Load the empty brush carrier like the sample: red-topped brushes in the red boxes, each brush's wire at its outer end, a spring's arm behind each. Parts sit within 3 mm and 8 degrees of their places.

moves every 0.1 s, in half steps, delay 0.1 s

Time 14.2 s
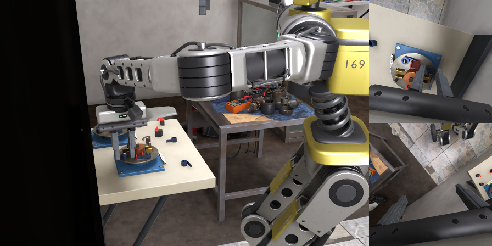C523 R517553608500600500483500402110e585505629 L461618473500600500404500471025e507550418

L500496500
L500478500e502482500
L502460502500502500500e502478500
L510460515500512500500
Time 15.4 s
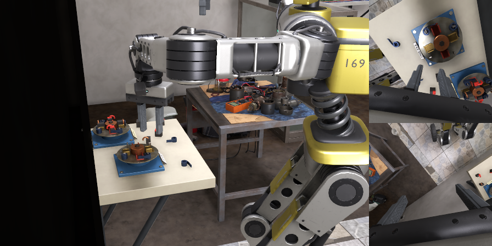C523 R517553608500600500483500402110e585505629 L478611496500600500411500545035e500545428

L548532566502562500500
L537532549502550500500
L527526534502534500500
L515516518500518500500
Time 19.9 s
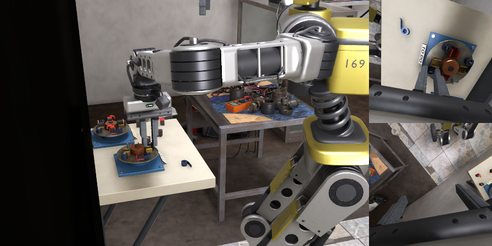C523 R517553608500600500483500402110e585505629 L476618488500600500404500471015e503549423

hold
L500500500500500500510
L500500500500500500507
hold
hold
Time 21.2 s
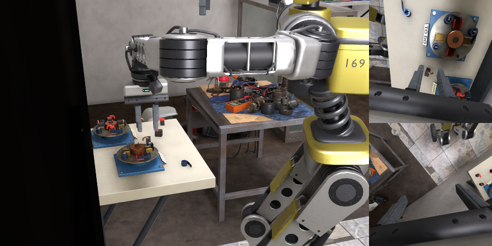C523 R517553608500600500483500402110e585505629 L474613503500600500401500486031e498546433

L494534545500514500500
L497516519
hold
L500500500502500502500
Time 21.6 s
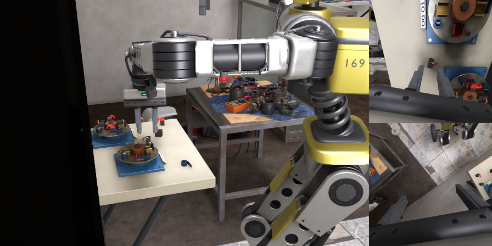C523 R517553608500600500483500402110e585505629 L472618511501600499400500495031e494550443

hold
L502500500
hold
L502506498500500500493e500496500
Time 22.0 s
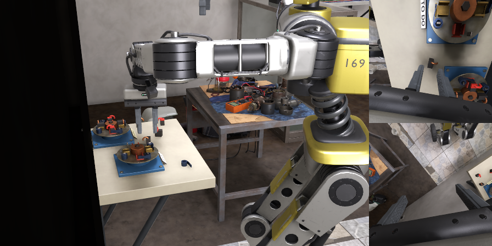C523 R517553608500600500483500402110e585505629 L473618511500600500400500495031e494550443

L502516498500498500500e500502500
L502520500e499508504
L502516500e499506504
L500508500
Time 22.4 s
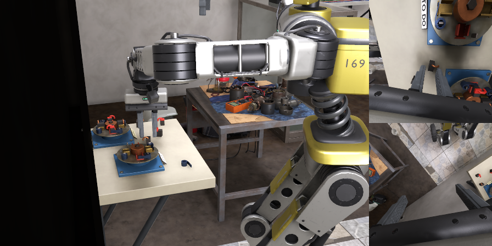C523 R517553608500600500483500402110e585505629 L473622510500600500400500494024e494551443

hold
L500500500500500500476
hold
hold
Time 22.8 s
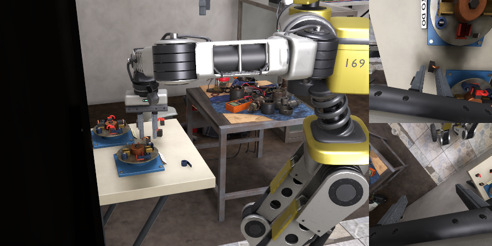C523 R517553608500600500483500402110e585505629 L473622510500600500400500494012e494551443

hold
L500496500
L500486500
L499476496500494500500
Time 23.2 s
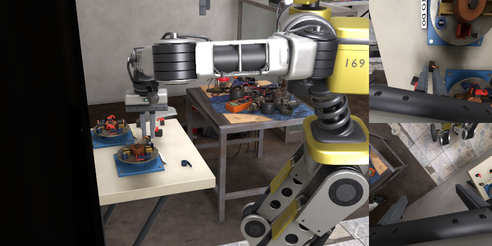C523 R517553608500600500483500402110e585505629 L473622510500600500400500494011e494551443

L501472490500484500500
L500470484500470498500
L501470476500456498500
L502470469500444500500
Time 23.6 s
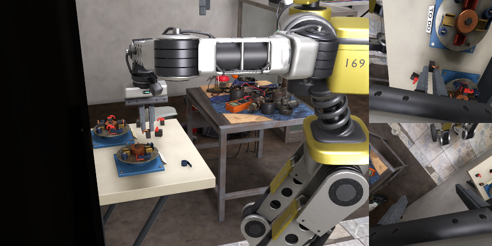C523 R517553608500600500483500402110e585505629 L473615508500600500403500477011e495548441

L501472464500436500500
L501478462500430500500e516482467
L500484458498424500500e516482469
L502488455498420498500e519490463
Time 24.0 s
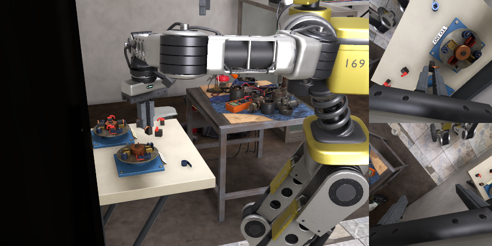C523 R517553608500600500483500402110e585505629 L473610499500600500426500433011e498545433

L502492457500420498500e521494461
L500496458500424500500e521496463
L500498460500426500500e519498467
L501502464500432500500e518500471
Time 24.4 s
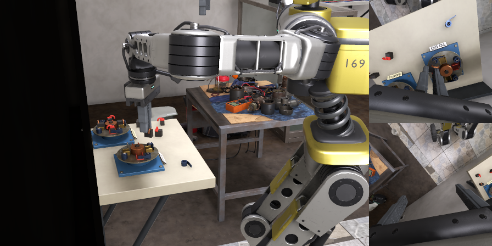C523 R517553608500600500483500402110e585505629 L473608490500600500477500403011e502543425

L499502468498440500500
L500502474498452500500
L501504480500464500500
L500504488500478500500
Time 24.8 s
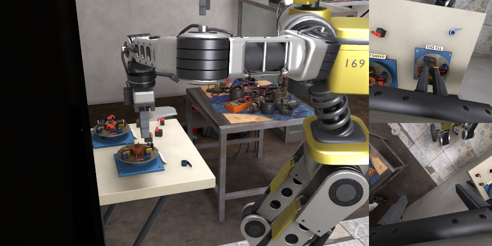C523 R517553608500600500483500402110e585505629 L474609483500600500519500402011e506543420

hold
L500500500500498500500
hold
hold
L500504500
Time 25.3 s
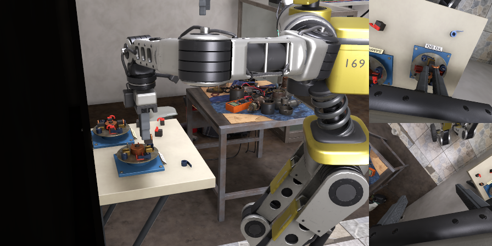C523 R517553608500600500483500402110e585505629 L474609482500600500526500403011e507544419

L500510500
L500512500
L498514500
L498516500
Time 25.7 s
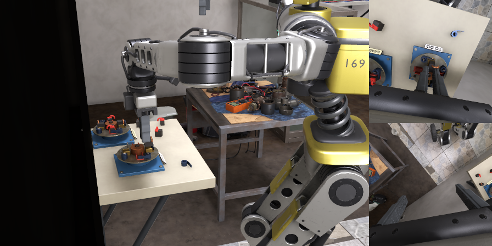C523 R517553608500600500483500402110e585505629 L474611482500600500526500403011e506545419

L500516498
L500512498
L500508500
hold
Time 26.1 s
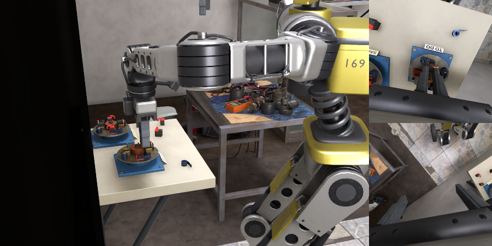C523 R517553608500600500483500402110e585505629 L473614482500600500526500403011e506546419

hold
hold
L500500500500500500510
L500500500500500500506
hold
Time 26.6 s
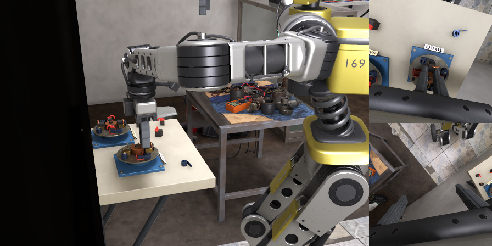C523 R517553608500600500483500402110e585505629 L473614482500600500526500403021e506546419

hold
L500492500
L500474500
L501466508500506500500
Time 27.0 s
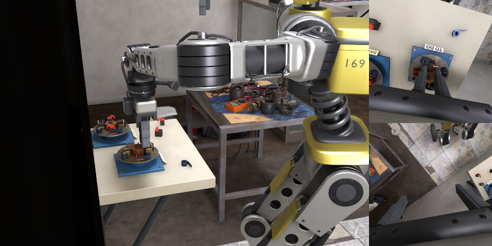C523 R517553608500600500483500402110e585505629 L473613482500600500526500403017e506546419

L503470520500516500500
L503482538500528500514e484486527
L506490554500542500500e477486538
L508498568500554500500
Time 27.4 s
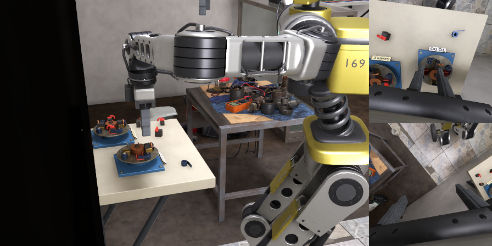C523 R517553608500600500483500402110e585505629 L474607488500600500510500400031e505543422

L509504579500564500500
L511510587500570500500
L511514593500574500500
L512518595500576500500e472506587
